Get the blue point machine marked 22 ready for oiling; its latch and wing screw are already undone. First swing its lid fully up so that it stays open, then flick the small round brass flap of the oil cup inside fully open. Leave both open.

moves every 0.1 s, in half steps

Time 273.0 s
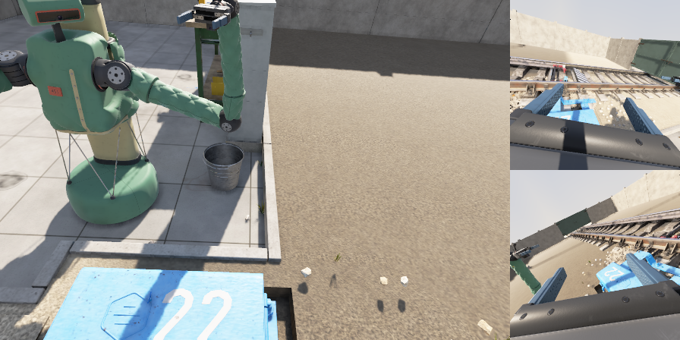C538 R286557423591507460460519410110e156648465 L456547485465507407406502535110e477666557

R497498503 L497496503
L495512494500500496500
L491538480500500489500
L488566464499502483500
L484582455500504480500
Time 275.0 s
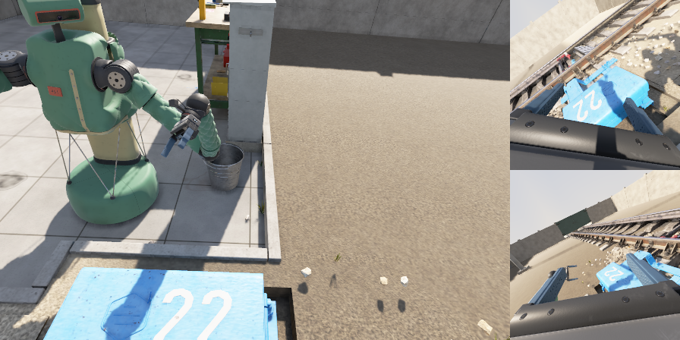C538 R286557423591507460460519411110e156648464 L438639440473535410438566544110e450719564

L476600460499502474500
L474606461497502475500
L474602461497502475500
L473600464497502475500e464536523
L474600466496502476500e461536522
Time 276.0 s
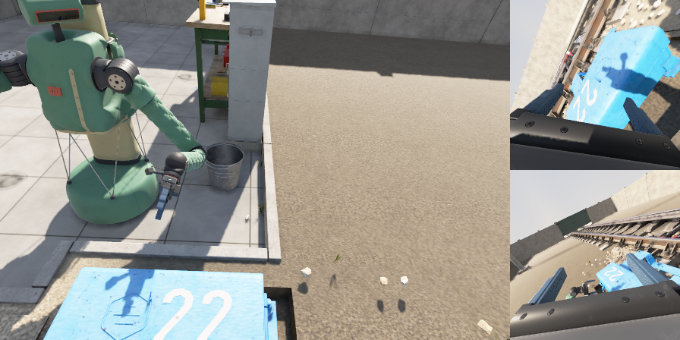C538 R286557423591507460460519410110e157648464 L424694420488535407475589537110e430737579

L472602471492498477500
L471602474492498477500
L471600474490498478500
L471602476490498478500
L472596477491498480500
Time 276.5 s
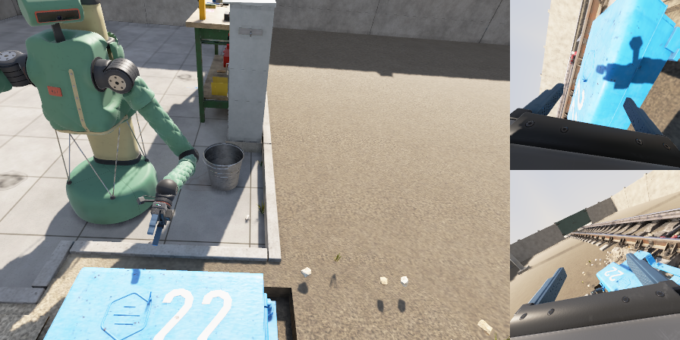C538 R286557423591507460460519410110e157648464 L416722413496529404493595529110e417746584

L476586480491498484500
L480568485493498490500
L484550489497498493500
L490528493498498495500
L495514498
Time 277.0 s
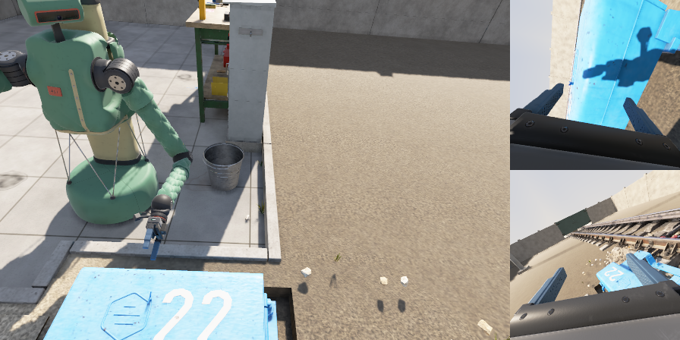C538 R286557423591507460460519410110e157648464 L412737410499525403500597525110e408751586

L497504499
L498498501
hold
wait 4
L501494502
hold
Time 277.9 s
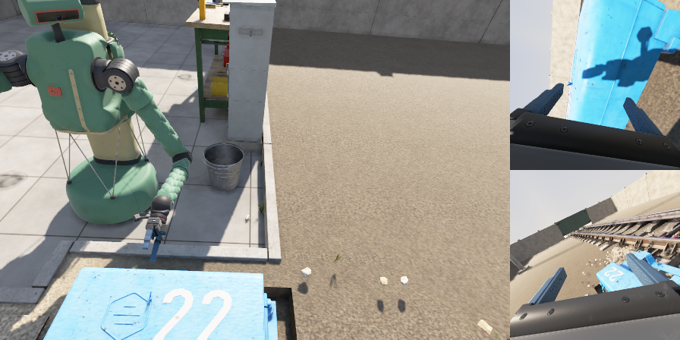C538 R286557423591507460460519410110e157648464 L412737410500525403500597525110e407751586

L499494503
hold
hold
L499508474485500500500e478510481
L500522447469500499500e461518463
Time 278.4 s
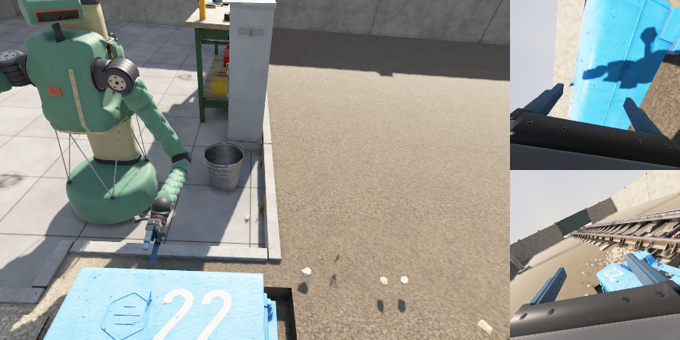C538 R286557424591507460460519410110e157648464 L412738406499518402500598518110e406752585

L499532430462500499500e468516449
L501528434464498498500e501500445
L503516448476498500500e521490453
L503504468487498499500
L500486485
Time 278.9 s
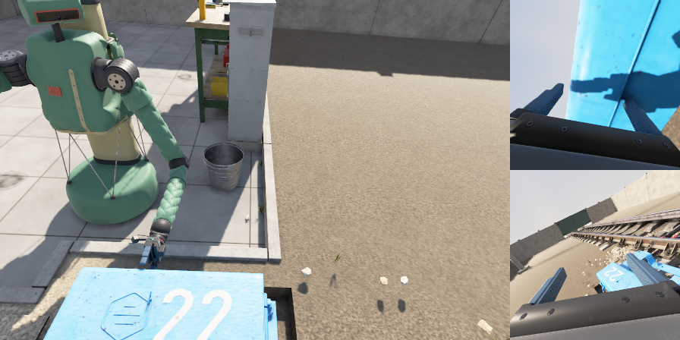C538 R286557423591507460460519410110e157648464 L412744393501496400500600496110e405752574

L498472496498500501500
L500458500499500503500
L502448499501500506500
L506422499497500512500
L511388500493500519500
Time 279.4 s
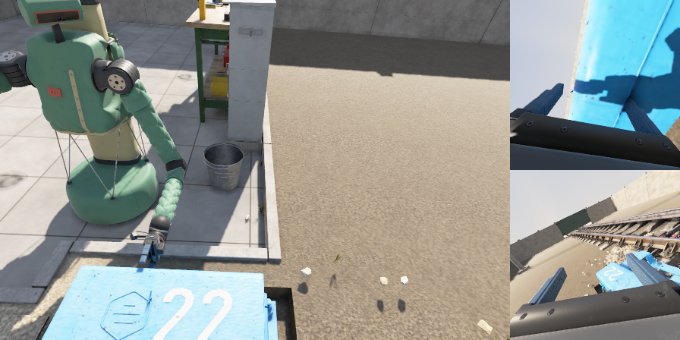C538 R287558422591508460460519411110e157648464 L413737392500500400495600500110e400755572

L521360497489500525500
L529356496488500527500
L539356494489498529500
L544360491489498529500
L553360492487496530500
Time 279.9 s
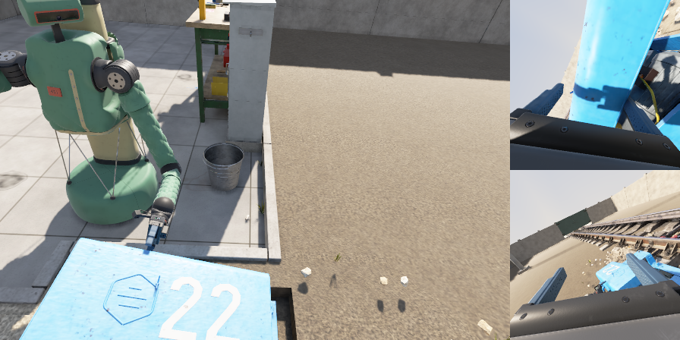C538 R286557423591507460460519410110e156647464 L421709392499502400470595502110e395755562

R497498503 L561362490485496531500
L568370489487494530500
L574374489487492530500
L582376487487492530500
R499498503 L586384488487492530500
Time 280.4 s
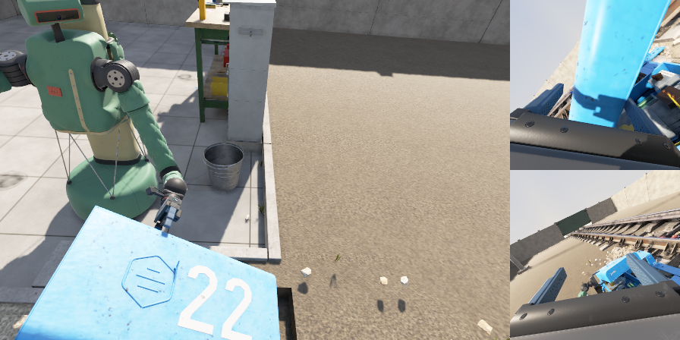C538 R286557423591507460460519410110e156647464 L436683392499502400446584502110e399751547

L593388487487492530500e533464426
L596396485487490530500e533462426
L601402485489490529500e527460424
L603408485492492530500e527456422
L606414483493494529500e532450424
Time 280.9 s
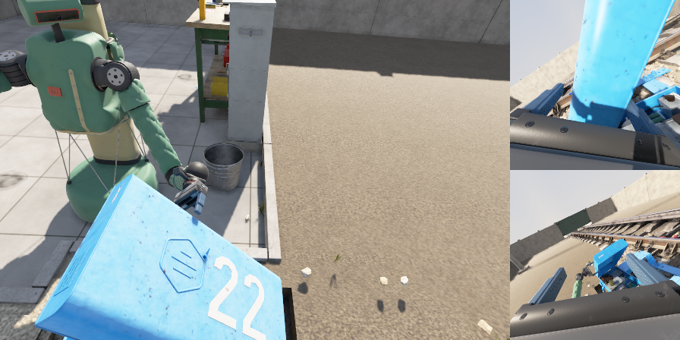C538 R286557424591507460460519411110e157647464 L458661390499501400425567502110e411740532

L609422480493492529500e530448425
L612428481493492529500e532444431
L614436480495494528500e534442434
L614444482496496530500e537438440
L616452481496496530460e538436443
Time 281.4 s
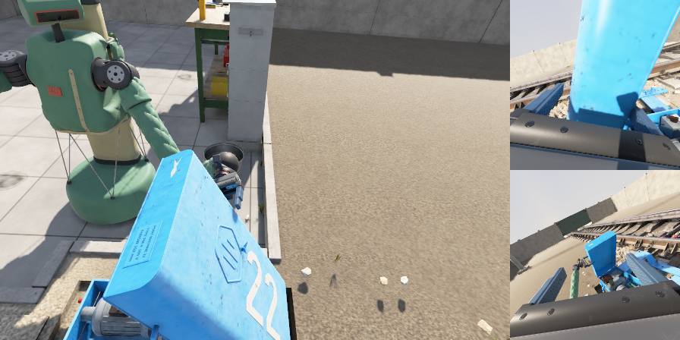C538 R287557424591507460460519410110e157648464 L485647386498501400410544502110e422725518

L616460485496496530460e537436451
L615466492498496529460e536438458
L617470498498496529460e537434461
L616478499498496529490e538434468
L614484499498498529490e538432472
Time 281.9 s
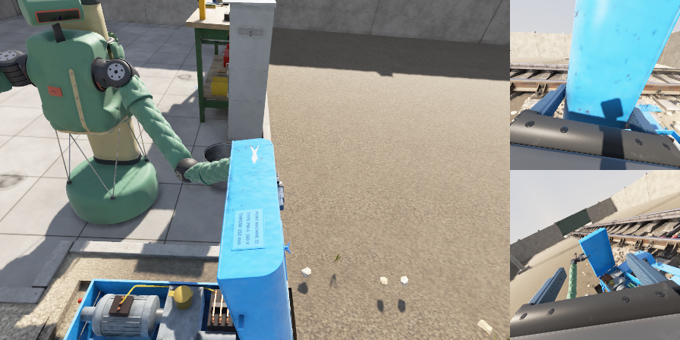C538 R287557424591507460460519410110e156648464 L512640384500501400402519501098e433708508

L613490502497498528490e541428475
L613496502497498528500e542424477
R498496501 L610502501499500527500e544418480
L606508503499500527500e549410482
L605514504499500527500e549402487
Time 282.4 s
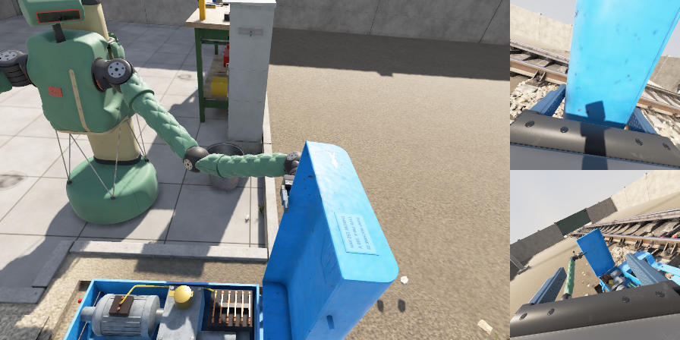C538 R287557423591507460460519411110e156648464 L546642384500500400401489500098e445688503

L596516503498500525500e546396490
L584516502498500521500e545386493
L569516502499500518500
L551512501499500512512
L530504504499500507500
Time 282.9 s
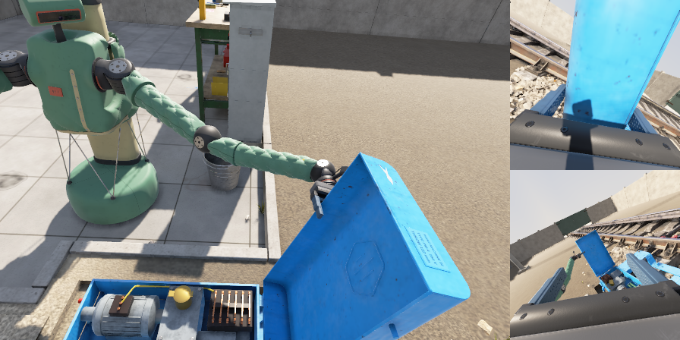C538 R287557423591507460460519411110e156648465 L568648384501500400405469499098e457659503

L511498504
R495498502 L500498504499502498500
hold
hold
R504496505 L494500511
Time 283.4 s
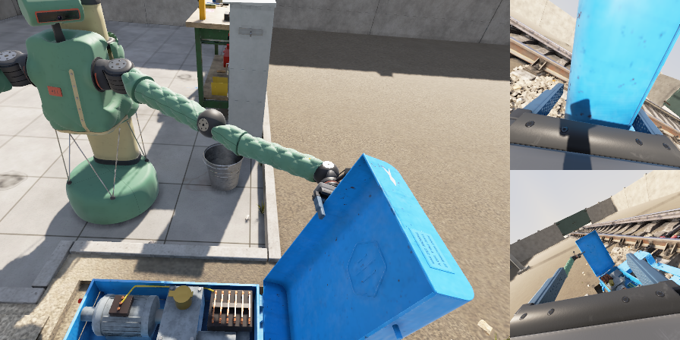C538 R286557424591507460460519411110e156648465 L569649383499500400405469501110e462642505

hold
hold
hold
hold
L491494515
L489494525
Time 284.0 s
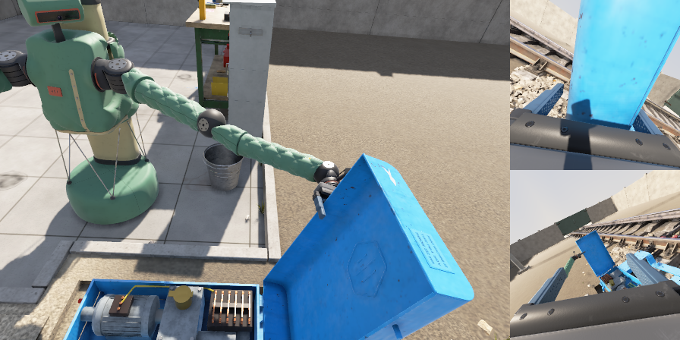C538 R286557424592507460460519410110e156648465 L570648384500500400405469500110e462644505

L488496532500500500500
L490496531
L493492529
L493492534
R498498501 L488496556e482562504
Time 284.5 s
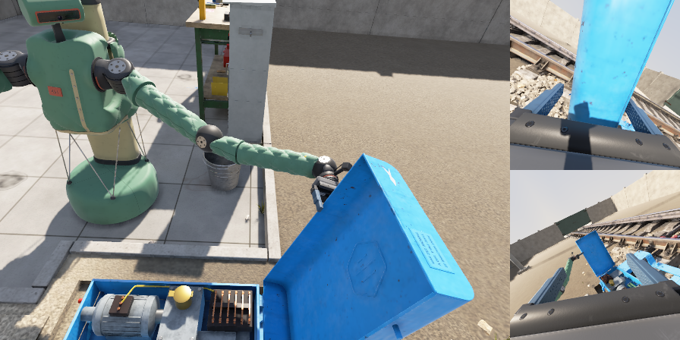C538 R286557424591507460460519410110e156648465 L569649391500500400405469500110e459663507

L482502578500500500500e475588509
L463520574511500500500
R497496503 L438532556522502499500
L414546534530504498500e468600536
L403552517530504498500e466590531
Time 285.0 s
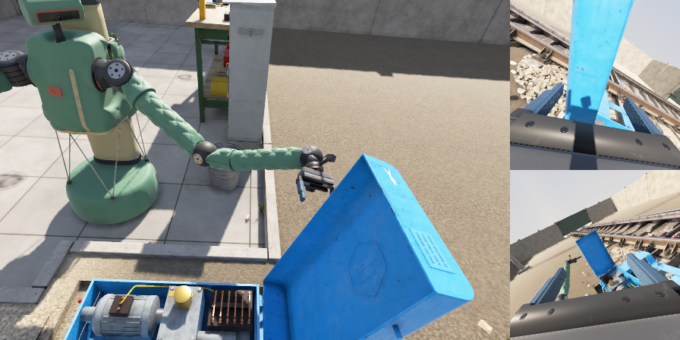C538 R286557424591507460460519410110e156648465 L557655407500514401405470496110e452690515

L395558505531504497500e465582529
L395558496529504496500e466572526
L396558492528504494500e465564524
L393560487526504495500e464560523
L397556485524504494500e465554520
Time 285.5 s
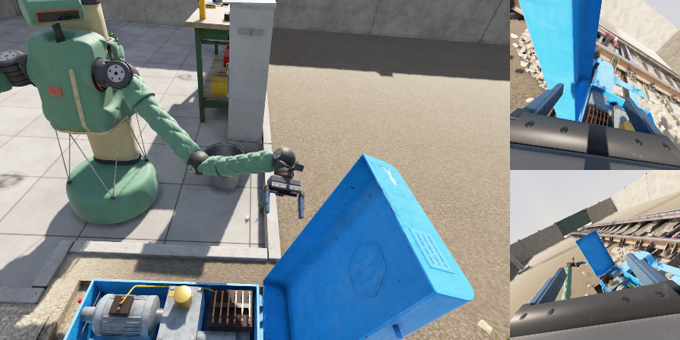C538 R286557423591507460460519410110e156648465 L534670407499536407403476492110e443710523

L400556481522504495500e463550516
L400556481519504494460e465546516
L401556481519504494460e465542514
L399556480519504494460e464542512
L401554479516502493460e463540510
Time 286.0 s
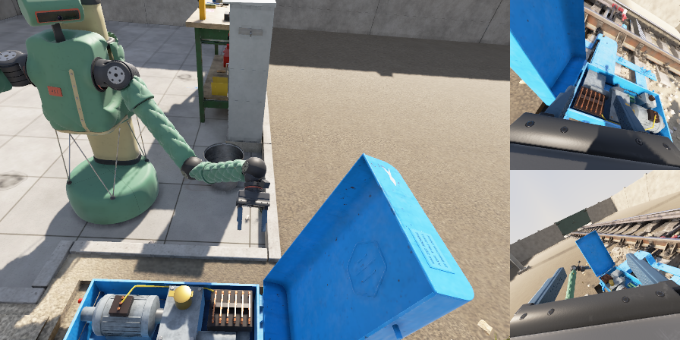C538 R286557424591507460460519410110e156648465 L508686403500553415402483490072e433722528

L405554479515504493460e462538508
L402556478513504494460e459534507
L402556476510504493475e461534506
L402556476510504493500e459534505
R499498503 L403556475510506493500e460532503
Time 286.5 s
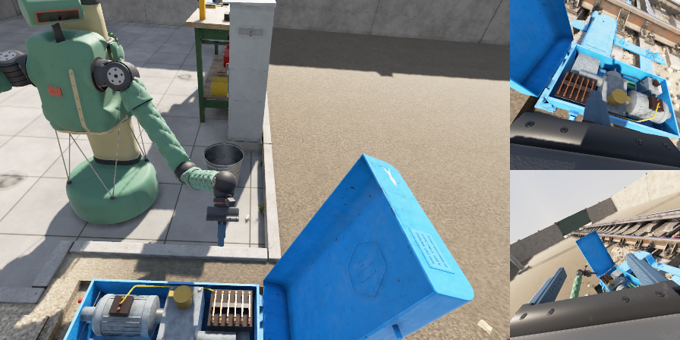C538 R286557424591507460460519410110e156648465 L480703396501564423401491491000e423732531

L405554475510506493500e461528500
L405558475508506494500e459528501
L406556476506506495500e457528502
L409556477506506495500e456526500
L413554478505506496500e458524499
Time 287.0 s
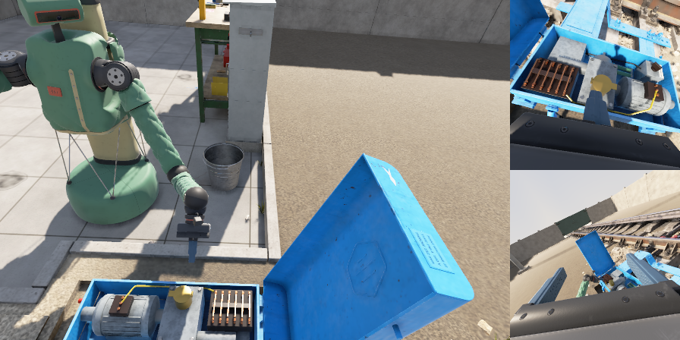C538 R286557423591507460460519410110e157648464 L456718390501569428400498496000e413739533

L420550479505506496500e461522500
L438540484503504497500e469516499
L456530489e475512498
L471518493500502500500e484508498
L483506497e491504495
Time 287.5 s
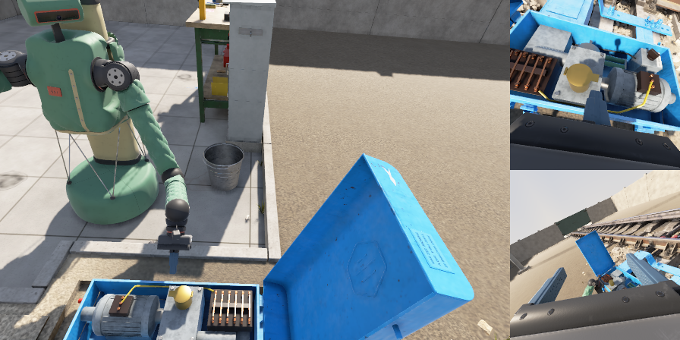C538 R286557423591507460460519410110e157648464 L441729386501571429400500499000e405744533

Le494500496
hold
L498496501
hold
hold
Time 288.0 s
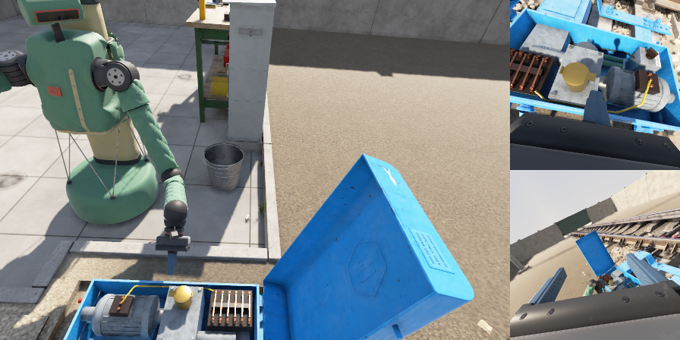C538 R286557424591507460460519411110e157647464 L439730386500571429400500500000e405744533

hold
L500522489
L499548474
L500562461e483500477
L505554456e484496470
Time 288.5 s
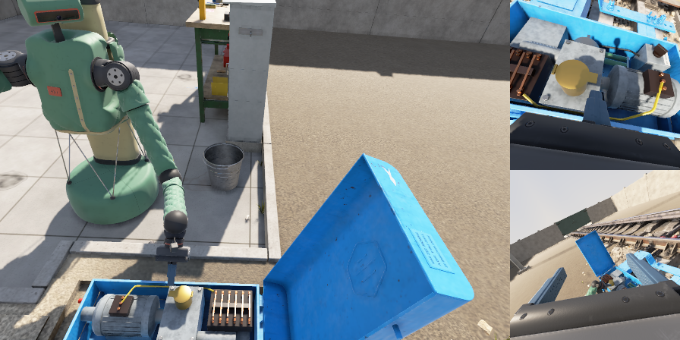C538 R286557423591507460460519411110e157648464 L439740380500571429400500500000e403744532

L505542463e489494470
L503522472
L500490485499500498500
L500464496
L505444502
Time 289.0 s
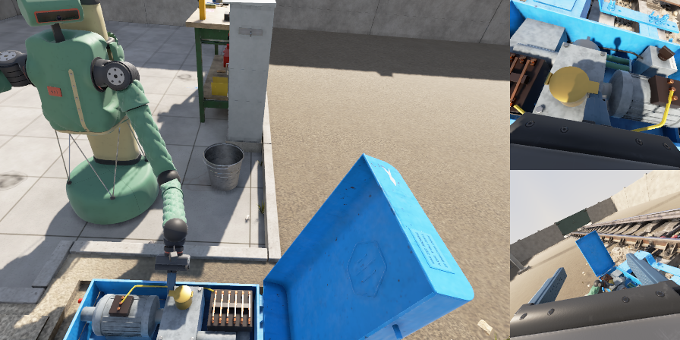C538 R286557424591507460460519410110e157647464 L440741375500571429400500500000e403742527

L512436501e513484479
L529440502e518480477
L544448500e527476477
L555456501e533472481
L560462502500500500500e533472481
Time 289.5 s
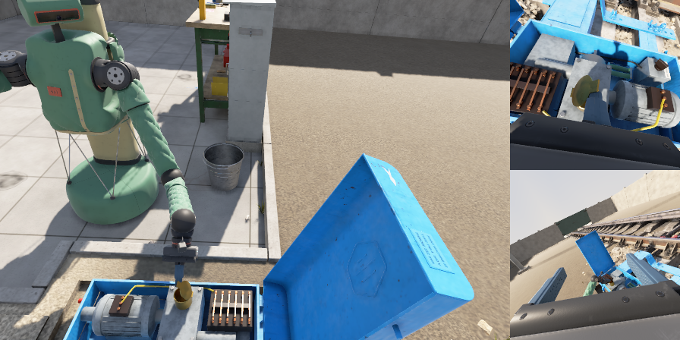C538 R286557423591507460460519410110e157648464 L450728375500571429400500500000e409737523

L560472502e530474484
L551482501e525478487
L540488502e517482490
L528492503
L514496502
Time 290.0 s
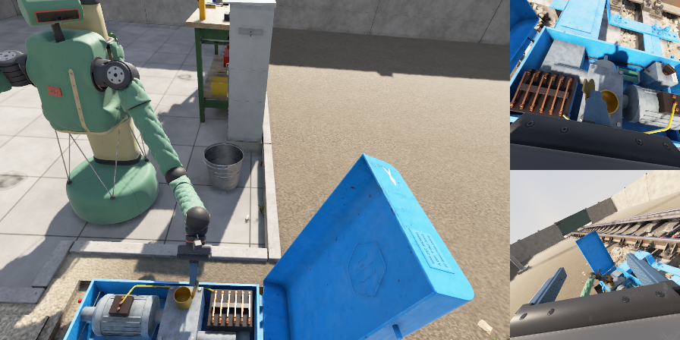C538 R286557424591507460460519410110e156647464 L461725375500571429400500500000e415732521

L505496502
hold
hold
L496476520
L488456541
L480438559e504512529
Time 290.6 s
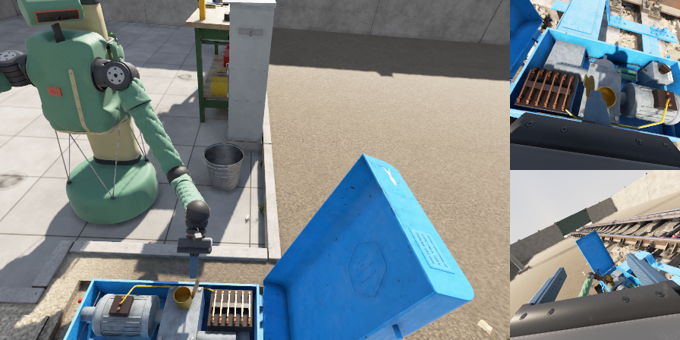C538 R287557423592507460460519410110e157647464 L461721379500571429400500500000e416733524

L472432565500500500540e502514528
L469426569500500500540e506512528
L472426570500500500540e508508527
L475432566500500500540e508504523
L477442556500502500540e507502516
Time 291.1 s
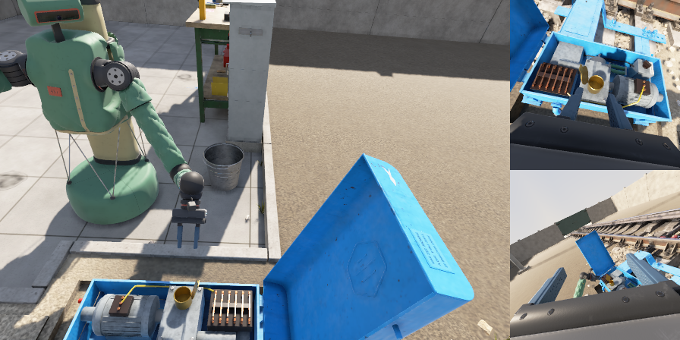C538 R286557424591507460460519410110e156648464 L454703397501570429400501499053e418736532

L481452546500502500540e505500511
L486464533501500502540
L492480517501500502527
hold
hold
L499496503
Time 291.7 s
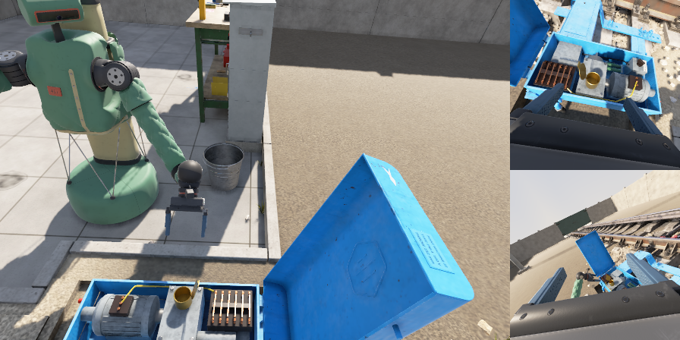C538 R286557423591507460460519410110e157648464 L451697403500571429400500500110e419736534

hold
hold
hold
hold
hold
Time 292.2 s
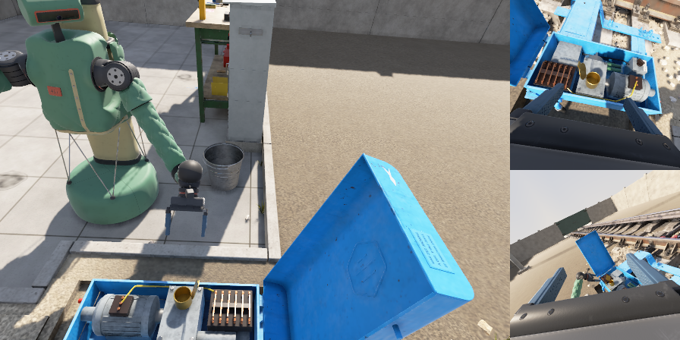C538 R286557424591507460460519410110e157648464 L452697403500571429400500500110e419736535

hold
L498496501
hold
hold
hold
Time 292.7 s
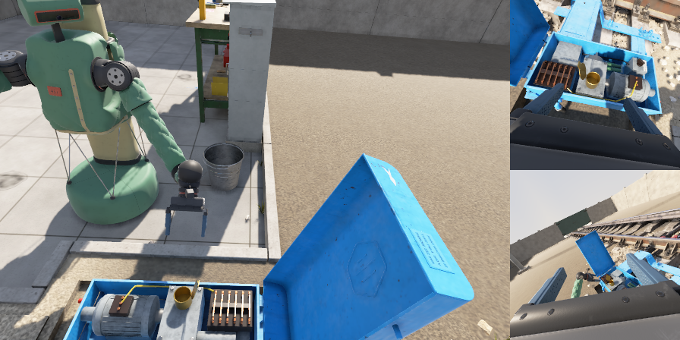C538 R286557424591507460460519410110e157648464 L451697403500571429400500500110e419736535

done
